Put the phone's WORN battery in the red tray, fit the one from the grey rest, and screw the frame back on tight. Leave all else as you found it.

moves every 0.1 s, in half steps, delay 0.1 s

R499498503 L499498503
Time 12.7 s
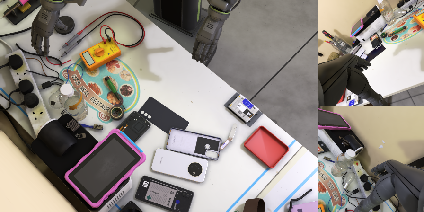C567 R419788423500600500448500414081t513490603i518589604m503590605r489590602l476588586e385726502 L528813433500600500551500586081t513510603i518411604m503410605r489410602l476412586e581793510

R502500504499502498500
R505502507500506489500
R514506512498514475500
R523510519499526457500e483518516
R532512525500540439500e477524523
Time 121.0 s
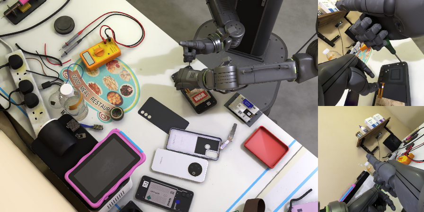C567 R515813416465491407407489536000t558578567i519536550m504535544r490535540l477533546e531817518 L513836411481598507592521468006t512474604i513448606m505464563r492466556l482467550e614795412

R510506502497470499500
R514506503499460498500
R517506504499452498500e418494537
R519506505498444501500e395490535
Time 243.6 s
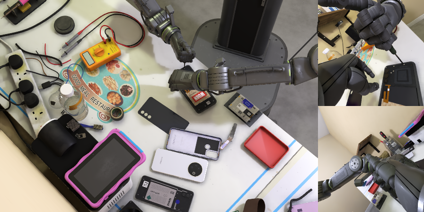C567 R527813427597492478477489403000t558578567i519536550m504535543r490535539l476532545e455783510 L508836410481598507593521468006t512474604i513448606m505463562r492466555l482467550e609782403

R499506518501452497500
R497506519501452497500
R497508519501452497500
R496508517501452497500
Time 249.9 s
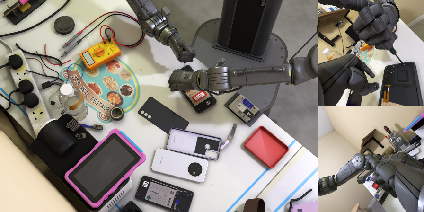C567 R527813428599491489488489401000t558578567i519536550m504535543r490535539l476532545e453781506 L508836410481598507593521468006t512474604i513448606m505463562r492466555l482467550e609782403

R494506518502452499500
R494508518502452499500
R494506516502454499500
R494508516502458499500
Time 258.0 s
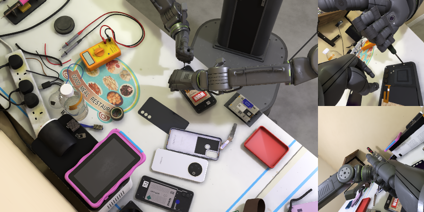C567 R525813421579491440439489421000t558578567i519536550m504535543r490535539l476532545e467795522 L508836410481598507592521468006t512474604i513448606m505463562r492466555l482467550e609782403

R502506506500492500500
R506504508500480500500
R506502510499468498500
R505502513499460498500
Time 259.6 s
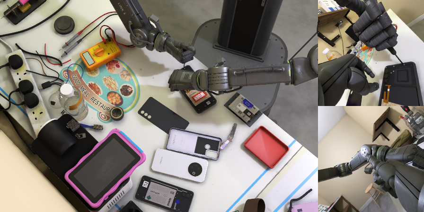C567 R526813433597492522521489403000t558578567i519536550m504535543r490535539l476532545e452777496 L508836410481598507593521468006t512474604i513448606m505463562r492466555l482467550e609782403

R499500509501476497500
R500496506
R502492504
R503488503
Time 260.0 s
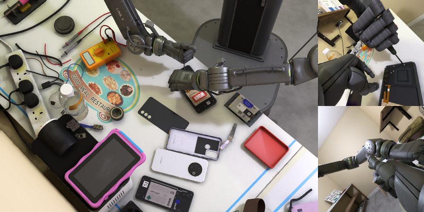C567 R526813434593491535534489406000t558578567i519536550m504535543r490535539l476532545e452777493 L508837410481598507593521468006t512474604i513448606m505463562r492466555l482467550e609782403

hold
R503494501
hold
hold
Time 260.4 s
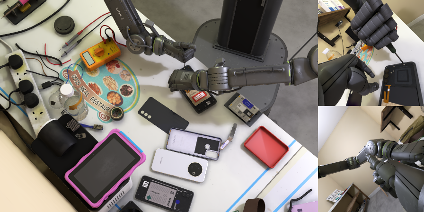C567 R526812434593490535534489407000t558578567i519536550m504535543r490535539l476532545e451776493 L508836410481598507593521468006t512474604i513448606m505463562r492466555l482467550e609782403

hold
R507496491498534501500
R510494478498570501500
R512494471500596500500
R507498469502604499500
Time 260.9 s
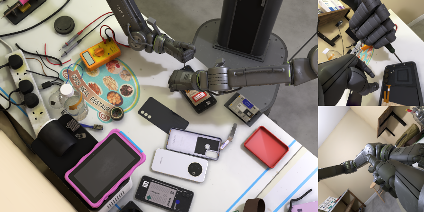C567 R527811431599490512511488401000t558578567i519536550m504535543r490535539l476532545e452778502 L508837410481598507592521468006t512474604i513448606m505463562r492466555l482467550e609782403

R502504469502604499500
R498508470504600500500e577584600
R496510480505572502500e568566574
R497508493
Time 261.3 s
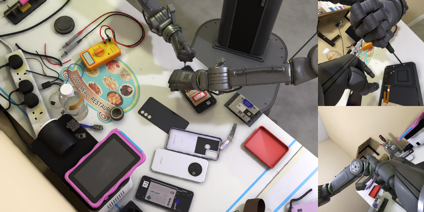C567 R527811423589489455454488412000t558578567i519536550m504535543r490535539l476532545e462790518 L508836410481598507593521468006t512474604i513448606m505463562r492466555l482467550e609782403

R499508498
R500506500
R500506500
R503504501
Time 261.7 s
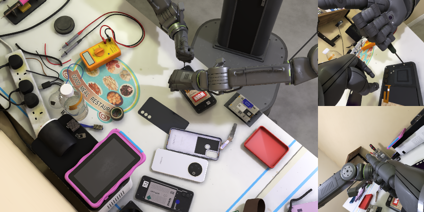C567 R526813422584491446445489417000t558578567i519536550m504535543r490535539l476532545e464792520 L508837410481598507593521468006t512474604i513448606m505463562r492466555l482467550e609782403

hold
hold
R503500501
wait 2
R503496501
R503492503
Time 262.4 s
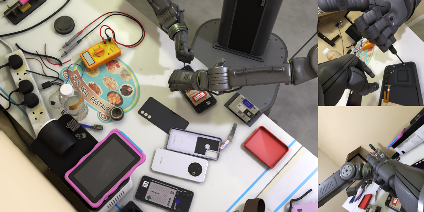C567 R526813422584491446445489417000t558578567i519536550m504535543r490535539l476532545e464792520 L508836410481598507593521468006t512474604i513448606m505463562r492466555l482467550e609782403

R503490501497502499500
R503492501
hold
R503498501500500500500
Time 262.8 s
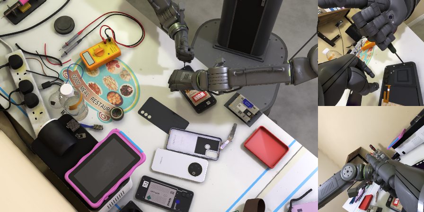C567 R526812422583490445444489418000t558578567i519536550m504535543r490535539l476532545e464792520 L508837410481598507593521468006t512474604i513448606m505463562r492466555l482467550e609782403

R502500499
R502502499
R501504502
R501504502
R503504501
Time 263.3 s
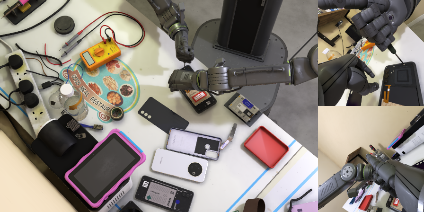C567 R526813422583490445444489418000t558578567i519536550m504535543r490535539l476532545e464792520 L508837410481598507593521468006t512474604i513448606m505463562r492466555l482467550e609782403

R503506501
hold
hold
hold
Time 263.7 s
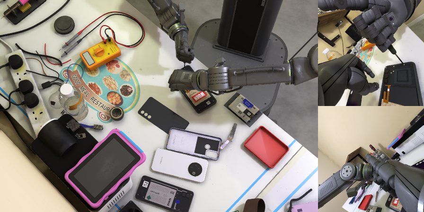C567 R526813422583491445444488418000t558578567i519536550m504535543r490535539l476532545e464792520 L508836410480598507592521468006t512474604i513448606m505463562r492466555l482467550e609782403

R503502501
hold
R501504502
R501506502
R497506499499508498500
R497506497499518498500
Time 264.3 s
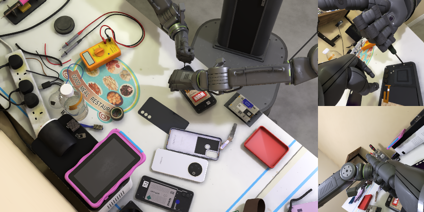C567 R526813422583491445444488418000t558578567i519536550m504535543r490535539l476532545e465793520 L508836410480598507592521468006t512474604i513448606m505463562r492466555l482467550e609782403

R497506493499530498500
R496506491499536498500
R494506490499542498500
R491506489498544496500
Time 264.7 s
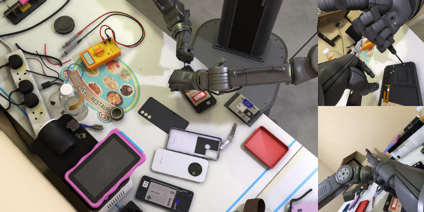C567 R525813420573492432431488428000t558578567i519536550m504535543r490535539l476532545e473799525 L508836410480598507592521468006t512474604i513448606m505463562r492466555l482467550e609782403

R489504489498546496500
R489504489498546496500
R488506492498546496500
R488506492497546497500e577538502
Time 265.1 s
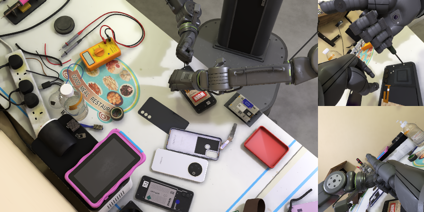C567 R522813417552492415415488449000t558578567i519536550m504535543r490535539l476532545e487806529 L508836410480598507592521468006t512474604i513448606m505463562r492466555l482467550e609782403

R487506495497546499500
R487506495499546498500
R485506495499546498500
R485506495497546497500
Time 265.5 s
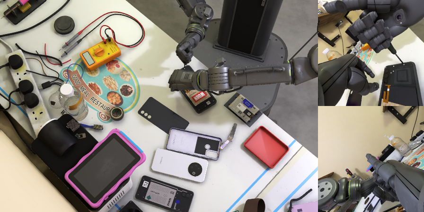C567 R519813416528492404404488473000t558578567i519536550m504535543r490535539l476532545e500812529 L508836410480598507592521468006t512474604i513448606m505463562r492466555l482467550e609782403

R486504497497546497500
R484506498497546499500
R485506500497546499500
R485506500497546499500
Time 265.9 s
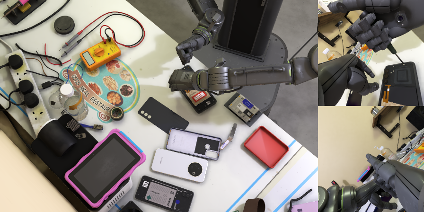C567 R516813415502492400401488499000t558578567i519536550m504535543r490535539l476532545e514815526 L508836410480598507592521468006t512474604i513448606m505463562r492466555l482467550e609782403

R486504502497546499500
R486504502497544499500
R486504504496540500500
R489504505496532500500
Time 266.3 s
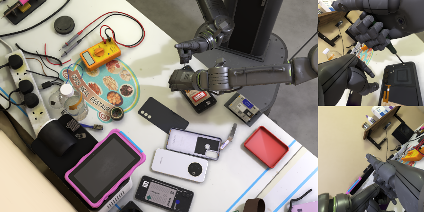C567 R512813414476492403404488525000t558578567i519536550m504535543r490535539l476532545e525817520 L508836410480598507592521468006t512474604i513448606m505463562r492466555l482467550e609782403

R495504504496514500500
R503506503497492499500e482500503
R509506501497474499500
R512506502497464499500
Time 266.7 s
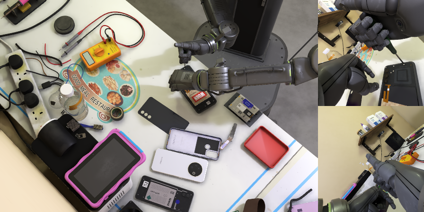C567 R512813415471492405405488530000t558578567i519536550m504535543r490535539l476532545e525817520 L508836410480598507592521468006t512474604i513448606m505463562r492466555l482467550e609782403

R510506502497472499500
hold
hold
hold
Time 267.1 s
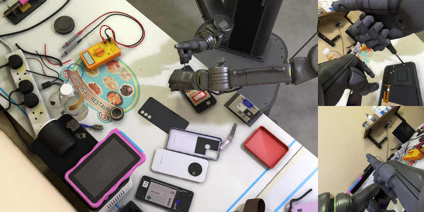C567 R513813414485492402402488516000t558578567i519536550m504535543r490535539l476532545e520816523 L508836410480598507592521468006t512474604i513448606m505463562r492466555l482467550e609782403

hold
R506504504496484500500
R510504504496468500500
R515506505496456500500
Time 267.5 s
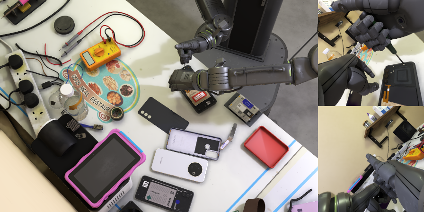C567 R514813414490492401401488511000t558578567i519536550m504535543r490535539l476532545e516816524 L508836410480598507592521468006t512474604i513448606m505463562r492466555l482467550e609782403

R516506506497454499500
R516506508497452499500
R516506508497452499500
R515506509497452499500
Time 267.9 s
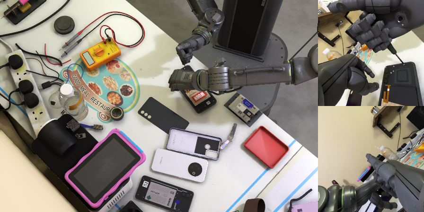C567 R518813415516492402402488485000t558578567i519536550m504535543r490535539l476532545e504813529 L508836410480598507592521468006t512474604i513448606m505463562r492466555l482467550e609782403

R515506511497452499500
R514506512497450497500
R514506512497450497500
R512506512497450499500
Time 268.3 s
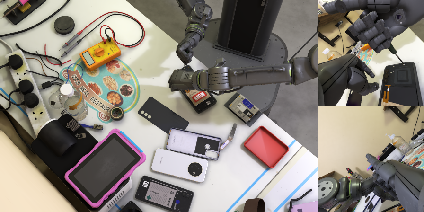C567 R521813417543492410410488458000t558578567i519536550m504535543r490535539l476532545e489807529 L508836410480598507592521468006t512474604i513448606m505463562r492466555l482467550e609782403

R511506515499452498500
R511506515499452498500
R511506515498452496500
R509504516497450497500
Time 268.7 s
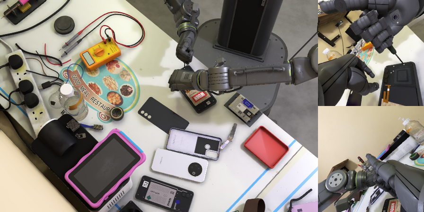C567 R524813419567492426425488434000t558578567i519536550m504535543r490535539l476532545e475800526 L508836410480598507592521468006t512474604i513448606m505463562r492466555l482467550e609782403

R507506517497450497500
R507506517499450498500
R505506517499452498500
R505506517499452498500
